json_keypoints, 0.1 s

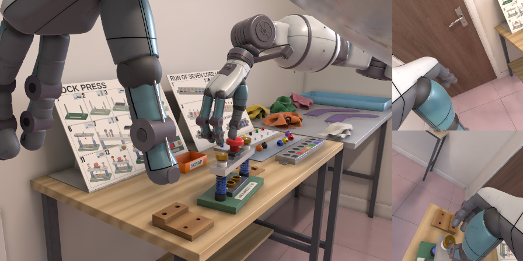R 708 -105 182, 1 0 -100, 29 96 0, 36, tips 21 30 153, 34 86 155, 9 86 154. L 598 428 306, 0 0 -100, -100 0 0, 119, tips 22 14 152, 30 -130 154, 6 -130 154. Base. Camera 396 625 387, 45 -86 -24, -88 -47 2
{"right": {"points": [707.5, -105.4, 301.7, 700.1, -132.0, 181.5, 716.3, -78.2, 181.8], "thumb": [21.4, 29.6, 152.8], "index": [33.7, 86.2, 154.5], "middle": [8.7, 86.1, 154.1]}, "left": {"points": [598.3, 428.3, 426.2, 528.7, 428.3, 306.2, 667.7, 428.5, 306.1], "thumb": [21.5, 13.6, 151.9], "index": [29.9, -129.6, 153.6], "middle": [5.8, -130.2, 154.5]}, "base": [0.0, 0.0, 0.000]}

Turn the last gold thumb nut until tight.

{"right": {"points": [710.6, -103.3, 290.9, 706.5, -131.0, 170.9, 713.9, -75.1, 171.0], "thumb": [21.6, 29.8, 152.7], "index": [33.7, 85.6, 154.5], "middle": [8.7, 86.1, 154.0]}, "left": {"points": [598.3, 428.3, 426.3, 528.6, 428.2, 306.4, 667.6, 428.3, 306.2]}, "base": [0.1, 0.0, 0.000]}
